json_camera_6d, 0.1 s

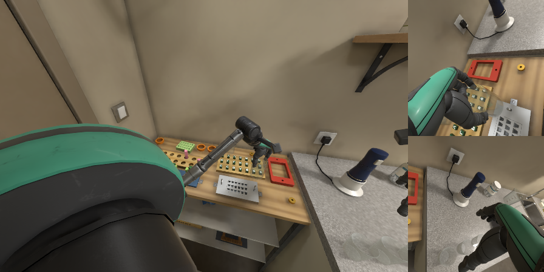R 493 146 334, 0 82 57, 78 -36 52, 96, tips 15 -12 123, 21 106 124, 4 106 125, -13 107 122, -28 104 102. L 241 108 579, 2 82 57, -86 30 -40, 34, tips 15 -13 124, 13 -81 125, 6 -44 65, -10 -41 57, -21 -40 52. Base. Head 51 34. Camera 612, -1 -82 -57
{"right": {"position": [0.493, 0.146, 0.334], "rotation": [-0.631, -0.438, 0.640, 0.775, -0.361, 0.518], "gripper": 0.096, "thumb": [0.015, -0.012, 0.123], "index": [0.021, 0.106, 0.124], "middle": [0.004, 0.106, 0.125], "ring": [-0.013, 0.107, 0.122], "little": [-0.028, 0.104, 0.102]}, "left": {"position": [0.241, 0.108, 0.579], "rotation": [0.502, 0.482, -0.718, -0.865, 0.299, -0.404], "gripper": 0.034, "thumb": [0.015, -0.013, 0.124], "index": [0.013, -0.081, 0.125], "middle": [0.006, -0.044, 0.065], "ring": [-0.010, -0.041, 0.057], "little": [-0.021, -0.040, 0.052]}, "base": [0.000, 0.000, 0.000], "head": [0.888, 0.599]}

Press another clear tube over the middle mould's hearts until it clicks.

{"right": {"position": [0.493, 0.146, 0.334], "rotation": [-0.631, -0.438, 0.640, 0.776, -0.362, 0.517], "gripper": 0.096, "thumb": [0.015, -0.012, 0.123], "index": [0.021, 0.106, 0.124], "middle": [0.004, 0.106, 0.125], "ring": [-0.013, 0.107, 0.122], "little": [-0.028, 0.104, 0.102]}, "left": {"position": [0.178, 0.103, 0.590], "rotation": [0.500, 0.483, -0.719, -0.866, 0.291, -0.407], "gripper": 0.019, "thumb": [0.017, -0.044, 0.117], "index": [0.018, -0.051, 0.118], "middle": [0.006, -0.044, 0.063], "ring": [-0.010, -0.042, 0.056], "little": [-0.021, -0.041, 0.051]}, "base": [0.000, 0.000, 0.000], "head": [0.886, 0.600]}
